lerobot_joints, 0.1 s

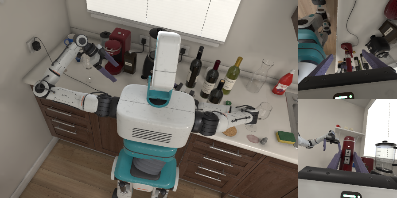R joints 65 57 -99 130 -109 -36 -13, 372 17 242, 31 87 38, 94 -33 0, 46. L joints 47 84 -13 116 131 -92 -39, 341 268 258, 11 -63 -77, 99 17 0, 120. Torso joints 390. Base. Camera -598 -1 1114, 67 4 -74, 15 -98 8
{"right_j1.pos": 64.6, "right_j2.pos": 56.6, "right_j3.pos": -98.9, "right_j4.pos": 130.3, "right_j5.pos": -108.8, "right_j6.pos": -36.0, "right_j7.pos": -12.8, "right_grip.pos": 36, "left_j1.pos": 46.6, "left_j2.pos": 84.3, "left_j3.pos": -12.8, "left_j4.pos": 115.8, "left_j5.pos": 130.8, "left_j6.pos": -92.4, "left_j7.pos": -39.1, "left_grip.pos": 94, "t1.pos": 390.0, "forward.pos": 0.0, "left.pos": 0.0, "turn_left.pos": 0.0}

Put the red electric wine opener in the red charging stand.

{"right_j1.pos": 63.8, "right_j2.pos": 55.8, "right_j3.pos": -99.6, "right_j4.pos": 128.6, "right_j5.pos": -110.4, "right_j6.pos": -37.1, "right_j7.pos": -12.0, "right_grip.pos": 28, "left_j1.pos": 46.5, "left_j2.pos": 84.4, "left_j3.pos": -12.8, "left_j4.pos": 115.9, "left_j5.pos": 130.8, "left_j6.pos": -92.3, "left_j7.pos": -39.2, "left_grip.pos": 94, "t1.pos": 390.1, "forward.pos": -0.1, "left.pos": -0.1, "turn_left.pos": 0.0}
